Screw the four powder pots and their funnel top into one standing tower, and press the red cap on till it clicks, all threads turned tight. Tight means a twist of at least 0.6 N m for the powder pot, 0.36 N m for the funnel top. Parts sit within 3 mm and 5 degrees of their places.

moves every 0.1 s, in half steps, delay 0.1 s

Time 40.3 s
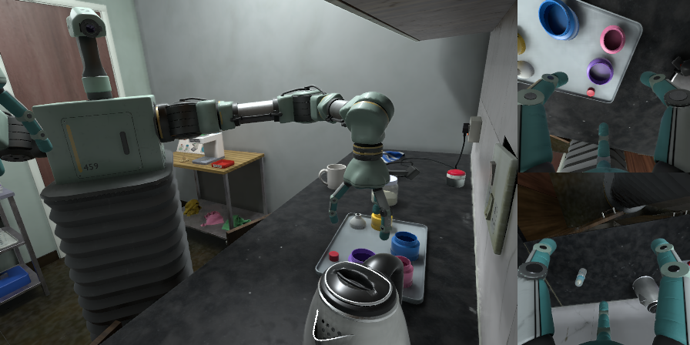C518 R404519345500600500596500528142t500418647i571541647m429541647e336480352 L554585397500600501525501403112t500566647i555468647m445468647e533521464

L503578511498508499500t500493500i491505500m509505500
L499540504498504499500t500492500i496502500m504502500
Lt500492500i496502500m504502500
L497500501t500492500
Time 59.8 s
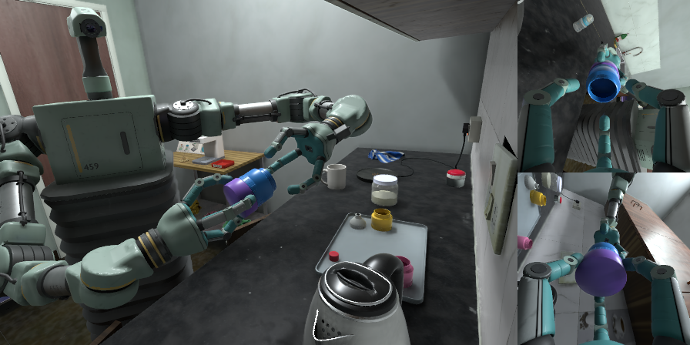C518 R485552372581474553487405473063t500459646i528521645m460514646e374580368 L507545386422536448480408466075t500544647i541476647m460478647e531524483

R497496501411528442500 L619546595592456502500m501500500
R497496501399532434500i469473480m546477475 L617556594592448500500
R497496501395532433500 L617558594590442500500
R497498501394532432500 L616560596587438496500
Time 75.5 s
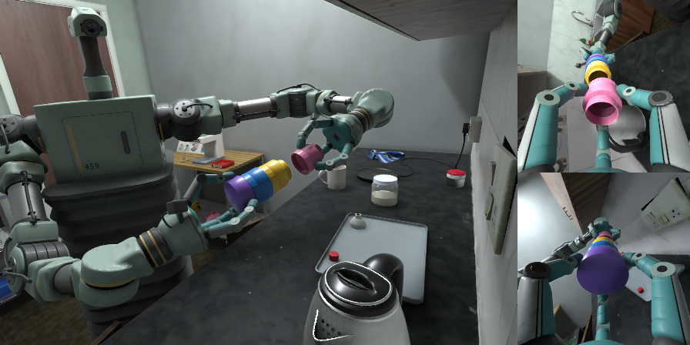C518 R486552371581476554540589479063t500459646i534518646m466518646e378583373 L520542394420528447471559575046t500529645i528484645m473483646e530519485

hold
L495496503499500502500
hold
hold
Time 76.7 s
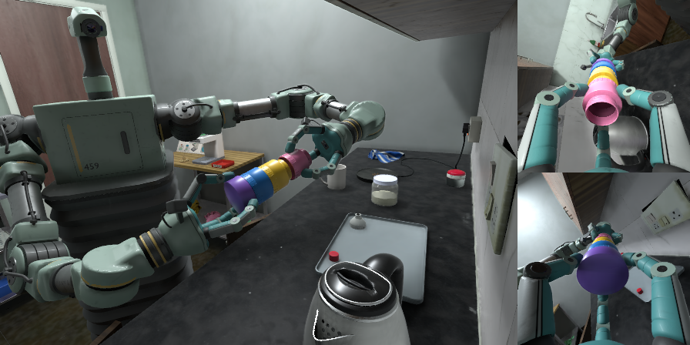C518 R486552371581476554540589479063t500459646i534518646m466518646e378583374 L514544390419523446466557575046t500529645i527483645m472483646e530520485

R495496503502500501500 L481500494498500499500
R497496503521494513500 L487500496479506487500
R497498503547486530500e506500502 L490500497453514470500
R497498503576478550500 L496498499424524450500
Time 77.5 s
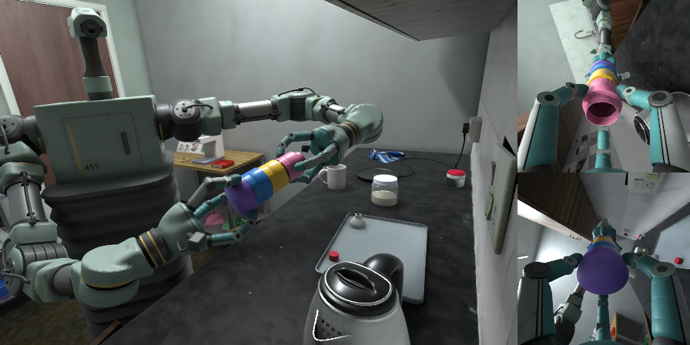C518 R486552371581475553493586551063t500459646i534518646m466518646e377583373 L512545389418523447516597518046t500529645i527483645m472483646e530522483

R496494505612466571500 L494496498389534427500
R497494503612466571500 L494496498389534427500
R497494503612466571500 L494496498387534426500
R497494503612466571500 L494496498388534429500
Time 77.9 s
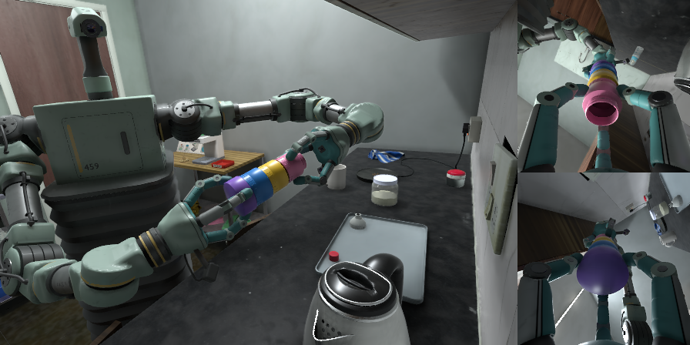C518 R485552372581475553456534583063t500459646i534518646m466518646e376583372 L512544388418524448549577458046t500529645i527483645m472483646e531523483

R497494503612466571500 L494496500388534429500
R497494503612466571500 L494494500389534427500
R497494503612466571500e499490489 L493494502387534426500
R497494501612466571500 L493494502387534426500
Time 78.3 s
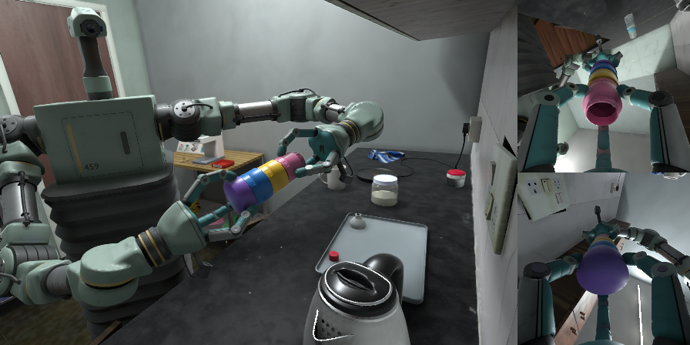C518 R485552372581475552442455568063t500459646i534518646m466518646e375582370 L512544388418525448555507417046t500529645i527483645m472483646e531523483

R497494501612466571500i464480481m539471475 L493496502389534427500
R499494502601470566500 L493496502399530434500
R499496502589474558500 L493496502413526443500
R497496501570480543500i464479481m538472477 L493498502432522455500
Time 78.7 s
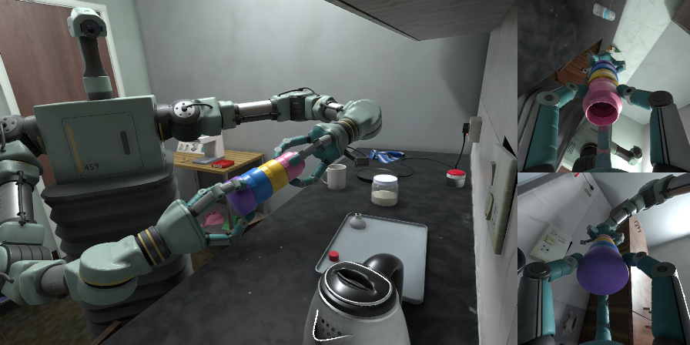C518 R485552371582476552465407511063t500459646i534518646m466518646e373580368 L512544388419526448526435428046t500529645i527483645m472483646e530522483

R497496501554484534500 L493498502446516464500
R497496501538488525500 L496498501460512473500
R499496502529492520500m539471475 L496498501469508479500
R499496502523494514500 L495496503478508484500t500469484i465526474m543521472
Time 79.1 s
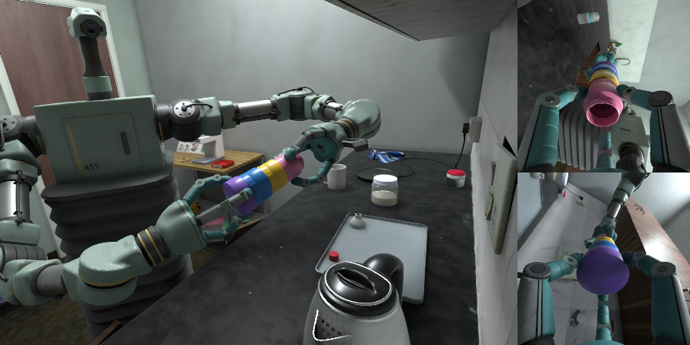C518 R485552371582476553486403478063t500459646i535517646m466518646e372578366 L511544388419526447504413451046t500529645i523481645m469486646e530522484

R499496502519494512500 L495496503481506488500
R499496502517494512500 L495496503483506488500i468528475m546518472
R497496501517496512500e507500504 L496498501483504488500
R497496503516498509500i462482481m538469474 L494498500485504489500
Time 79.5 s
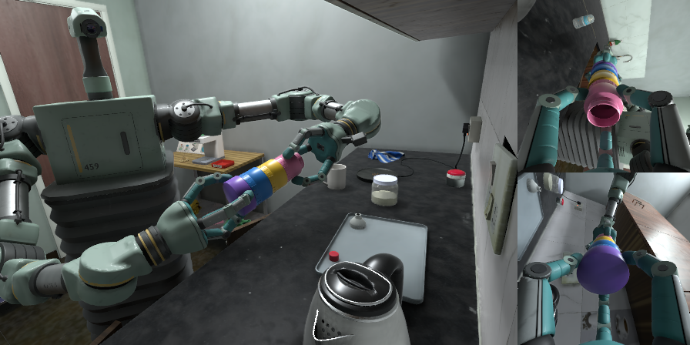C518 R486552371581476553494406467063t500459646i536516646m468519646e372577365 L511544388419526447496408461046t500529645i522479645m468487646e530522484

R497496503513498506500 L496498501488502490500i470531475m547515472
R499494504509498505500i460484481m536467474 L495496503492502493500
R499496502509498505500 L495498503492502493500i473534475m550512471
R499496502509498505500i458486481m534466474 L496498501492502493500
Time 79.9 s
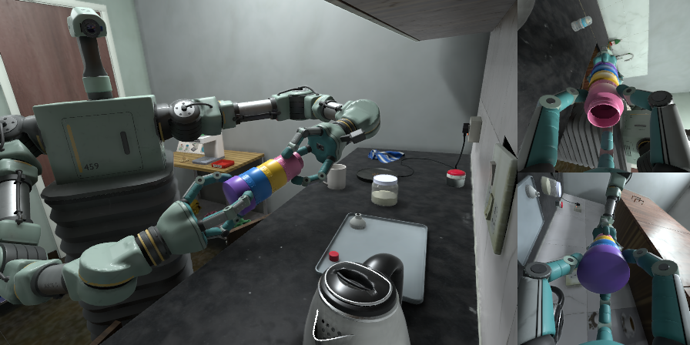C518 R485552371582476553497407462063t500459646i538515646m470520646e372578366 L511544388419526447492406466046t500529645i520478645m467489646e530522484

R497496501500500500500 L497496501500500500500t499468484i473535475m550511471
R497496503
Ri458487481m534465474 Lt499468484i473536475m551510471
Rm532465476
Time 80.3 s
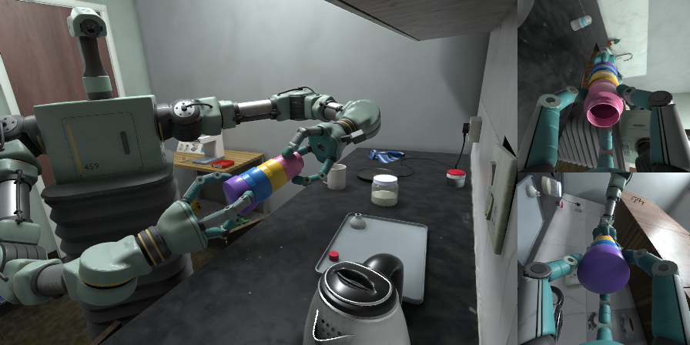C518 R486551371582476553496407464063t500459646i537516646m469520646e372578366 L511544388419525447494407465046t500529646i522480645m468487646e530522484

L495498503t499469484i472536474
Lt499471486i471533475m547514472
L496498501497500497500t499486495i484516492m522508492
Ri458487481m532465476 L497496501t500501500i500500501m500500501
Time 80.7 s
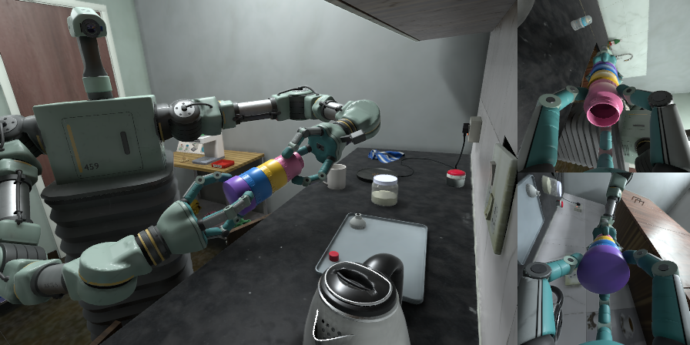C518 R485552371582476553496407464063t500459646i537516646m469520646e372578366 L511544388419525447494407465046t500529646i522480645m468487646e530522484

R497496501 L497496501499500497500t500501500i502499500m499498500
L497496503t500502500i504500500m500496500
L499496504500500500500t500503500i505501500m499496500
Ri468480483m542472475 L502494507t500508500i510499500m496493500
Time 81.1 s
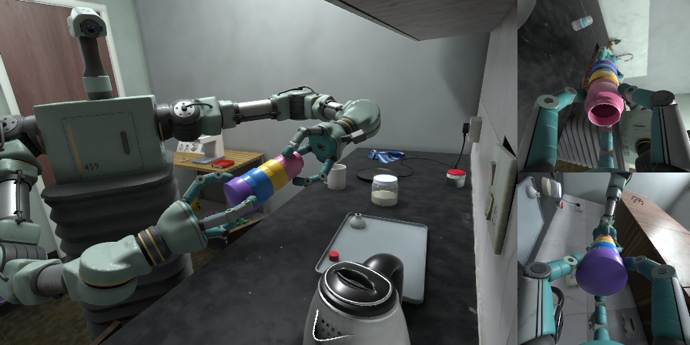C518 R485552371581476553497407463064t500459646i527522645m459513646e372578366 L511544388419526447493407465052t500532646i523477646m466487646e530521484

Ri472477484m545475475 L516490516t500509500i511501501m497494500
Ri474475484m547477475 L535484528t500503500i505503500m503497500
R497496503490504493500 L565492554525492500500i501504500
R497496503474508483500i474475484m547477475 L591508584559482498500t500497500i499503500
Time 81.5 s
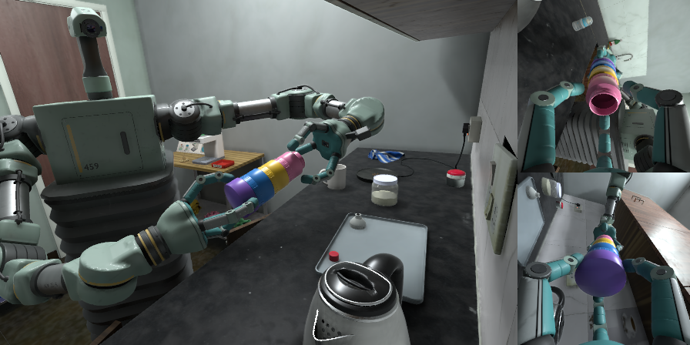C518 R486552371582476553497407462064t500459646i526522645m458513646e372578365 L516542391419526447494407464063t500540646i533479646m465481646e530521485

R497496503448514466500i474474484m548477474 L602536606593466498500
R494496504424522450500m549477473 L601562616608454497500
R495498503406526438500 L594580618611442494500
R495498503398530432500 L592588618609434489500
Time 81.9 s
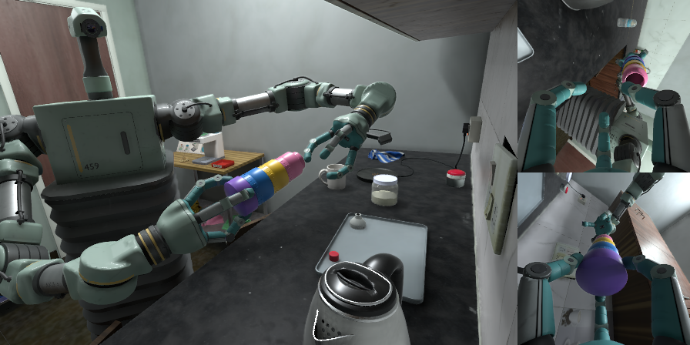C518 R485551371582476553474403496063t500459646i530520646m462516647e373579366 L534551409430554453506439421059t500537646i532481646m467482646e528514489

R497496501396530431500 L591588617602424484500
R497496503396532431500 L592590618595416480500
R497496503396532431500t499537485i468476482 L591592617586410473500e486462512
R496496505394532430500 L589596615579404469500e489472507
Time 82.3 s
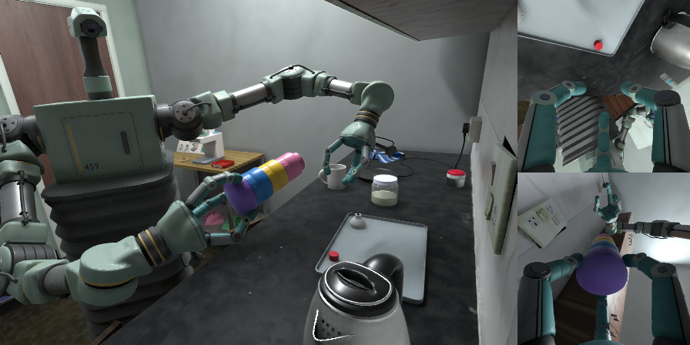C518 R485552371581476553445439557063t500459646i533519646m464517647e374581369 L552568430456584469545491411059t500537646i532481646m467482646e525504493

R497496503397530434500 L578602603568402465500
R497496501401530435500 L568610589556402461500e500476481
R497498503415524443500 L547608563544416462500e507482466
R497498503432520455500 L524594537529436467500e512494462
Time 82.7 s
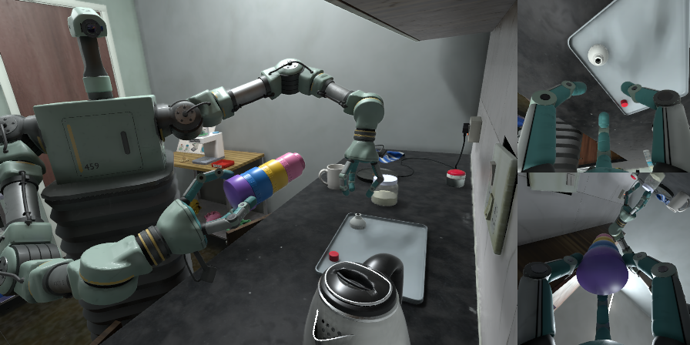C518 R485551372581475553447508584063t500459646i533518646m465518646e376582371 L567588448487599491588507452059t500537646i532481646m467482646e523499494

R496496501457514471500 L505564512515460480500
R495496503478508484500t499537485m543474472 L497534501506480489500
hold
R497496503
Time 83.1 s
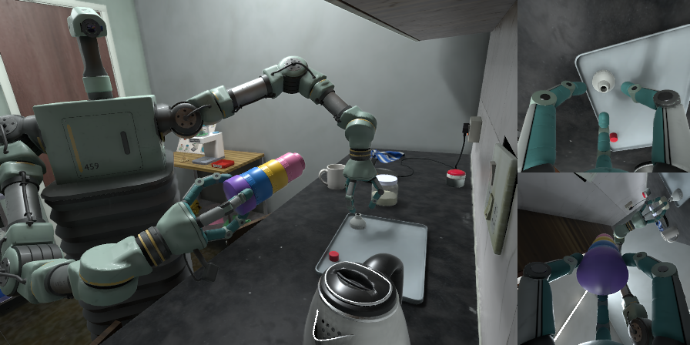C518 R485552372581475553458538582063t500459646i534518646m466518646e376583372 L570599451500600499597500474059t500537646i532481646m467482646e525498489

Rt499537485m541473474
hold
L497504501
L497516503
L497538503502500501500
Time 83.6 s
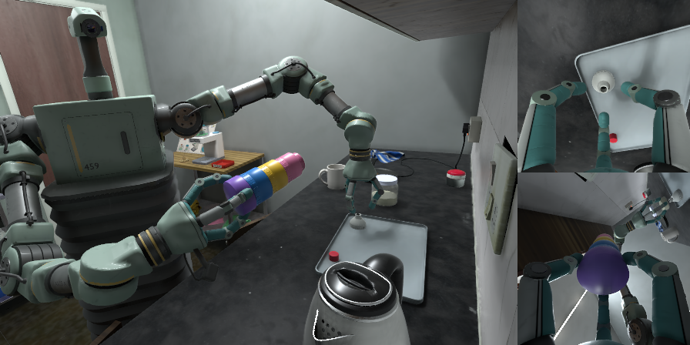C518 R485552372581475553458538582063t500459646i535517646m467519646e376583372 L570599451501600499597499475059t500537646i532481646m467482646e525499489

L497560503
L497568501
Ri465479483m540471474 L497558501
L497536501t500496500i497503500m504502500
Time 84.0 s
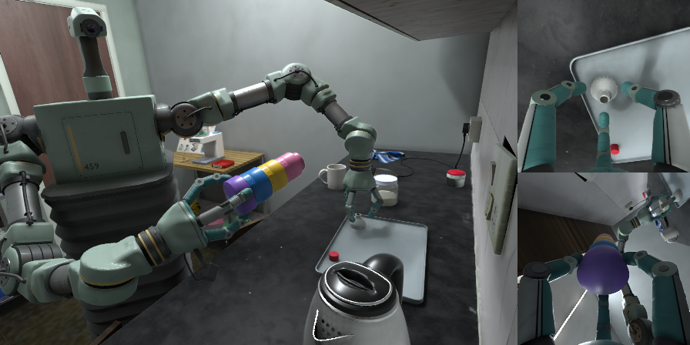C518 R485552372581475553458538582063t500459646i535517646m467519646e376583372 L570609452500600500597500475059t500537646i532481646m467482646e527505487

L497516503500498500500
L496502501500496500500i497502500m504502500
L496496501t500496500i497502500m504502500
L497496501498496499500i497502500m504502500
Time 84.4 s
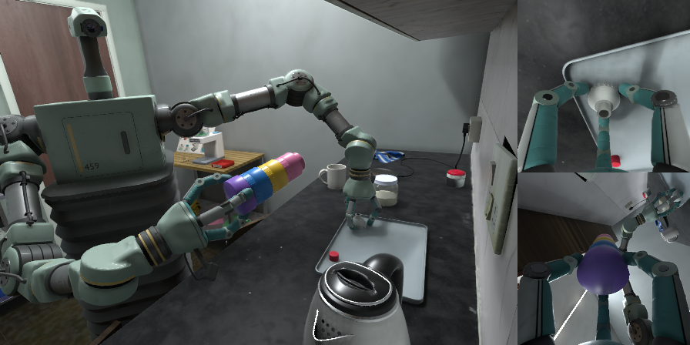C518 R485551372581475553458538582063t500459646i535517646m467519646e376583372 L570614451500600500597500476051t500534646i529483646m471484646e528509487

Lt500496500i497502500m504502500
R497496503495500496500 L497482501501496498500t500496500i497502500m504502500
R497496503485504489500i464480483m539471475 L496458499t500500501i499500500m501501500
R497496501469508479500 L488418490496486507500t500488496i483509494m517510493
